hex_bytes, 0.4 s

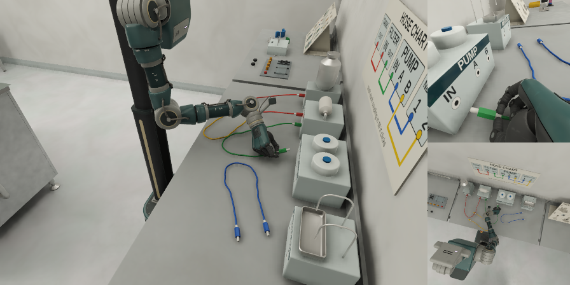R 240 669 726, 67 71 -22, -31 0 -95, 0, tips 17 37 106, 20 54 108, 6 46 62, -10 44 55, -22 42 51. Base. Camera 687, -1 64 77, 100 2 0

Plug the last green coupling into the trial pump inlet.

85482A8627F07FE815FFF800800800800800800800800800800800800800800800800800800
